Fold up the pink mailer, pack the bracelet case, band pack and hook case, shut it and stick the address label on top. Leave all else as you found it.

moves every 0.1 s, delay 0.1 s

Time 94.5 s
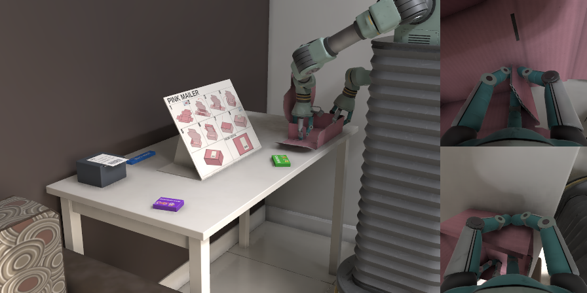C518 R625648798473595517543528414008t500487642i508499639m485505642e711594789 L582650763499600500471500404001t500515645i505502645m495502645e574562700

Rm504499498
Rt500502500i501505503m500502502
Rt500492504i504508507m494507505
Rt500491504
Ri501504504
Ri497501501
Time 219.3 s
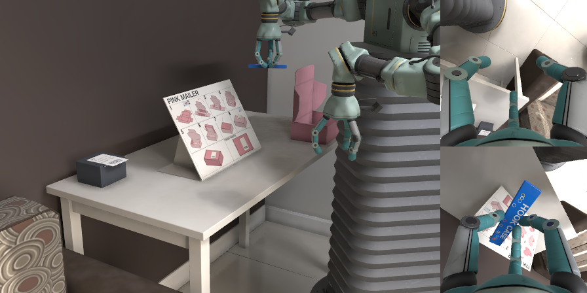C518 R543568722500600500475500403022t500474647i510513643m490512643e576527782 L574605578500600500543500410088t500551647i545474647m455474646e615547522

B480434418
B480433417
B480434419
B481436423
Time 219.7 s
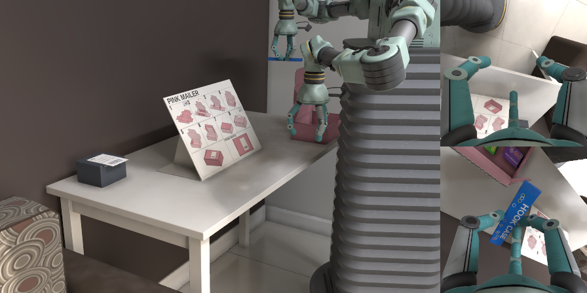C518 R566568770500600499454500411022t500474647i510513643m490512643e611526821 L564605623500600500522500402088t500551647i545474647m455474646e592547558

B483441428
B485447435
B487454444
B490463455
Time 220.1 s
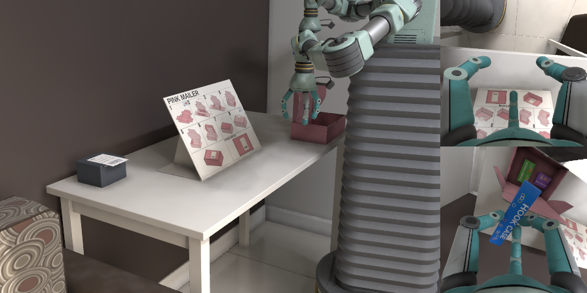C518 R597569809500600499437499422022t500474647i510513643m490512643e651527850 L565604666500600499502499400088t500551647i545474647m455474646e579547596

B493473466
B496483479
B498492491
hold
